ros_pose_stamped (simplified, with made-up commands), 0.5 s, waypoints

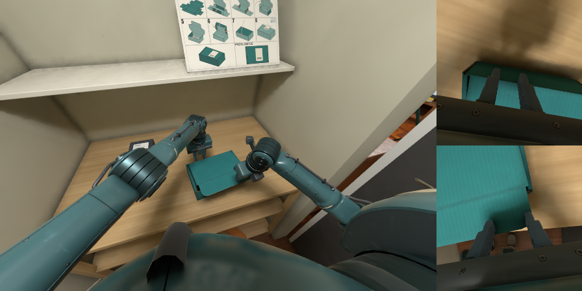R 407 -196 136, 32 5 -95, 15 -99 0, 50. L 591 -45 87, 10 2 -99, 15 -99 -1, 29. Base. Head -14 43. Camera 109 -19 607, 71 -17 -68, -24 -97 0
right_pose: {position: {x: 0.4072, y: -0.1959, z: 0.1358}, orientation: {x: -0.984, y: -0.075, z: -0.162, w: 0.014}}
right_gripper: {position: 0.0496}
left_pose: {position: {x: 0.5914, y: -0.0450, z: 0.0872}, orientation: {x: -0.996, y: -0.075, z: -0.050, w: 0.007}}
left_gripper: {position: 0.0295}
base: {forward: 0.0000, left: 0.0000, turn_left: 0.000}
head: {pan: -0.239, tilt: 0.751}

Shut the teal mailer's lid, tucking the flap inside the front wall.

right_pose: {position: {x: 0.4078, y: -0.1961, z: 0.1351}, orientation: {x: -0.984, y: -0.075, z: -0.162, w: 0.015}}
left_pose: {position: {x: 0.5839, y: -0.0400, z: 0.0974}, orientation: {x: -0.995, y: -0.086, z: -0.049, w: 0.011}}
left_gripper: {position: 0.0297}
base: {forward: 0.0001, left: 0.0000, turn_left: 0.000}
